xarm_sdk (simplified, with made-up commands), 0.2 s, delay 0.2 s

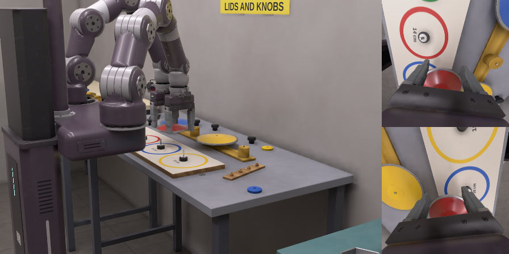R 393 84 84, 0 -3 -100, -100 3 0, 76. L 397 205 82, 1 0 -100, 100 -3 1, 76. Base. Camera -473 -1417 512, 50 83 -24, 85 -52 -1
right.set_servo_cartesian([393.2, 84.1, 84.1, -179.9, -1.7, -91.7])
right.set_gripper_position(688)
left.set_servo_cartesian([396.9, 205.1, 81.9, 179.6, 0.1, 88.4])
left.set_gripper_position(688)
base.move(0.0, 0.0, 0.0)

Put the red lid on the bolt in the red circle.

right.set_servo_cartesian([344.1, 178.9, 78.0, -179.6, -0.1, -91.3])
right.set_gripper_position(679)
left.set_servo_cartesian([347.1, 291.4, 74.8, 180.1, 0.4, 88.6])
left.set_gripper_position(679)
